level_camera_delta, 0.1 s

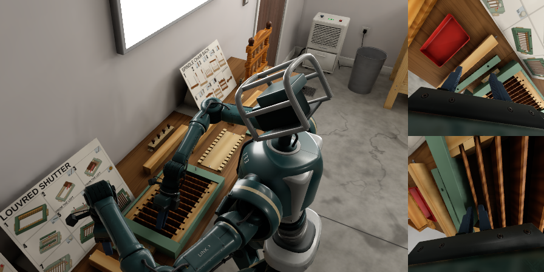R -131 1029 766, -23 87 -45, 40 50 77, 13. L -259 899 608, 0 100 0, -10 0 100, 62. Base. Camera 1075, 2 63 78, 100 -3 0

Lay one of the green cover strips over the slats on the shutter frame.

R505459509500500500500 L505505502500482500476 B500500500
